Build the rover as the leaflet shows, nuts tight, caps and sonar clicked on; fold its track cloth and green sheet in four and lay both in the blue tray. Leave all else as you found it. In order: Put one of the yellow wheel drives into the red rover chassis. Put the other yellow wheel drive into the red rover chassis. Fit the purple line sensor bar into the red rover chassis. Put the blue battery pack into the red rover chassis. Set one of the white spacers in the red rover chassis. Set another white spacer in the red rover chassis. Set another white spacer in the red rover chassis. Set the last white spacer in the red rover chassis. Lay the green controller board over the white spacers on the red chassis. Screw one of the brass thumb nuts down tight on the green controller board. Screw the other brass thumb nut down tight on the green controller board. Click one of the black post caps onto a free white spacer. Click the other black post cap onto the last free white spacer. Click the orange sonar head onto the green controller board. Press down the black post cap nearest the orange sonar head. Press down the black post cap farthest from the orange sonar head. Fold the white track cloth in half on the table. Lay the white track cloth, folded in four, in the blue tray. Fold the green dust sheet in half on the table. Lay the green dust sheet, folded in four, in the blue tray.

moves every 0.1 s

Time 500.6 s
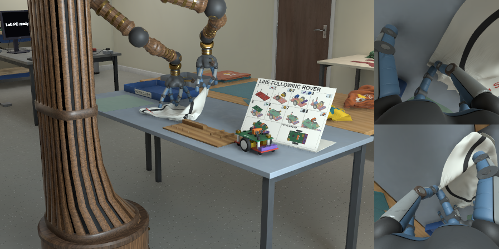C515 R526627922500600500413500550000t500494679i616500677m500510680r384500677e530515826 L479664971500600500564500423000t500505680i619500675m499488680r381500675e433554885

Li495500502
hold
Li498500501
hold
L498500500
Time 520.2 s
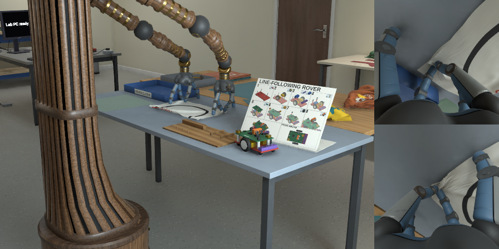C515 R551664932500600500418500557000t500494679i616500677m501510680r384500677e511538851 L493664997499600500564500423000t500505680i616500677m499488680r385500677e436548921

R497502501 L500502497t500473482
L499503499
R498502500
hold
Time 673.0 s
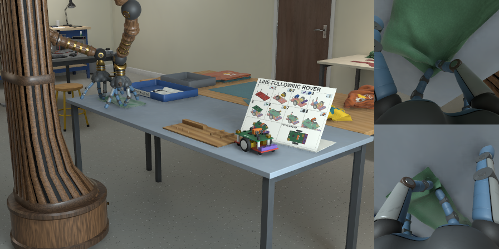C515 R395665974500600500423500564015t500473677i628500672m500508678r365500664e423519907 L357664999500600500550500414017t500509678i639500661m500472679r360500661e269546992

Rt500488501i505500496 Lm500494500
Rt500486502 Lm500494500
Rt500486502i505500496 Lm500494499
Lm500494499
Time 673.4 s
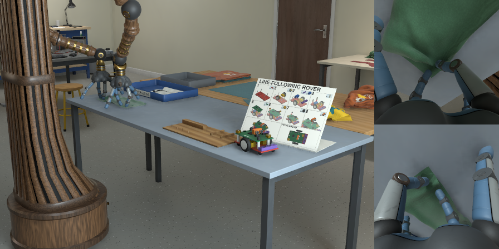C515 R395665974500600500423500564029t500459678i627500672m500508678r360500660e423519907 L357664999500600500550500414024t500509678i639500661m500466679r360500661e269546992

Lm500493500
Ri505500496 Lm500492501
Lm500491501
Lm500491501
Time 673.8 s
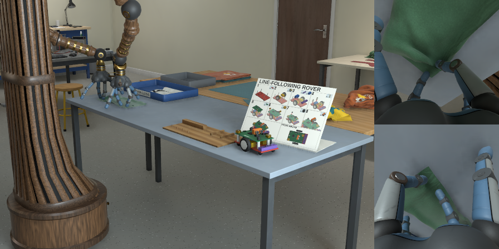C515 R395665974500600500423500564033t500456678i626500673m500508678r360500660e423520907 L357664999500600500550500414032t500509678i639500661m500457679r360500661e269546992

Ri505500496 Lm500494500
hold
hold
R500500499i505500497 L498499500
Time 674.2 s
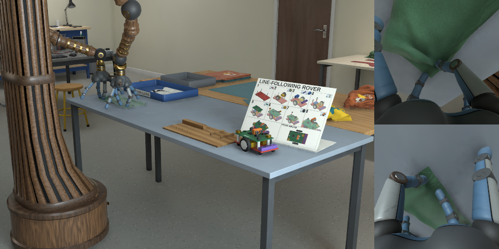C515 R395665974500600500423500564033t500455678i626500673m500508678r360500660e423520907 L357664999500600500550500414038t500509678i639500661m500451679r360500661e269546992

R500499499 L498497500
R500496499 L499494500m500499500
R499492499i505500496 L499490500
R499489499i505500496 L499488500
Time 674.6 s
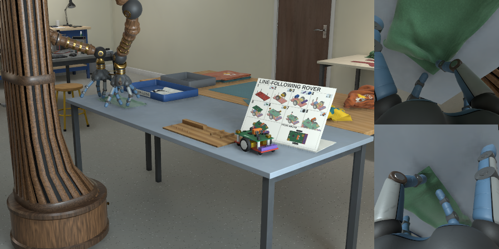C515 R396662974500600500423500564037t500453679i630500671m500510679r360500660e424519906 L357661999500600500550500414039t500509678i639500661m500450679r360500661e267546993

R499488499i505500496 L498488499e496499504
R499487500i505500496 L499488499e497499505
R499486500 L500488500
R502485497 L501489500
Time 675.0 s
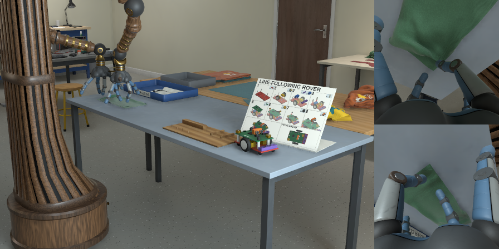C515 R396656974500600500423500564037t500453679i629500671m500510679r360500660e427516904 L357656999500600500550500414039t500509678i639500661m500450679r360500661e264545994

R505483492i505500496 L502488499500499500500
R509482485 L505488497500498500500
R514481479i505500496 L509488497500498500500
R518480475 L511488496500498500500
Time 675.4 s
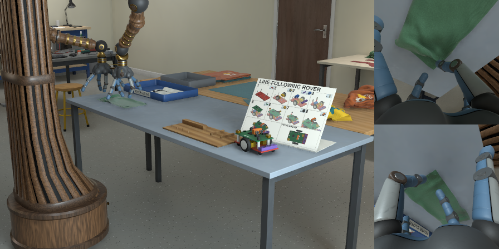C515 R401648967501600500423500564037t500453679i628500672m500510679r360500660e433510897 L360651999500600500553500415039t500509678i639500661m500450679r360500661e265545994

R520480472i505500496 L512488495500498500500
R520481471 L514490495500498500500
R520482471i505500496 L515492495500498500500
R518484473e507487466 L514495495500498500500
